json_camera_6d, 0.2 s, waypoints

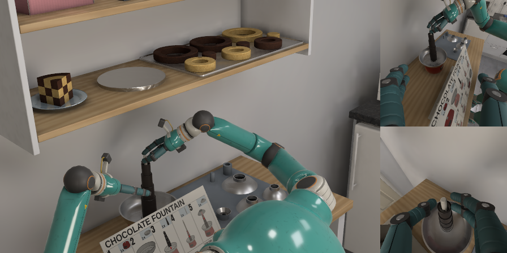R -145 103 1798, -80 51 31, 11 -39 92, 26, tips 0 -22 145, 12 21 147, -12 21 146. L -191 175 1498, 32 19 93, 93 12 -35, 126, tips 0 75 145, 12 -74 147, -12 -74 147. Base. Camera 2002, -4 -92 -40
{"right": {"position": [-0.145, 0.103, 1.798], "rotation": [-0.588, -0.769, -0.251, 0.113, -0.385, 0.916], "gripper": 0.026, "thumb": [0.000, -0.022, 0.145], "index": [0.012, 0.021, 0.147], "middle": [-0.012, 0.021, 0.146]}, "left": {"position": [-0.191, 0.175, 1.498], "rotation": [0.173, -0.975, 0.141, 0.931, 0.115, -0.347], "gripper": 0.126, "thumb": [0.000, 0.075, 0.145], "index": [0.012, -0.074, 0.147], "middle": [-0.012, -0.074, 0.147]}, "base": [0.000, 0.000, 0.000]}

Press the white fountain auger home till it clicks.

{"right": {"position": [-0.146, 0.101, 1.798], "rotation": [-0.729, -0.660, -0.182, 0.129, -0.394, 0.910], "gripper": 0.026, "thumb": [0.000, -0.022, 0.145], "index": [0.012, 0.021, 0.147], "middle": [-0.012, 0.022, 0.146]}, "left": {"position": [-0.191, 0.175, 1.498], "rotation": [0.175, -0.974, 0.143, 0.930, 0.115, -0.349], "gripper": 0.126, "thumb": [0.000, 0.075, 0.145], "index": [0.012, -0.074, 0.147], "middle": [-0.012, -0.074, 0.147]}, "base": [0.000, 0.000, 0.000]}
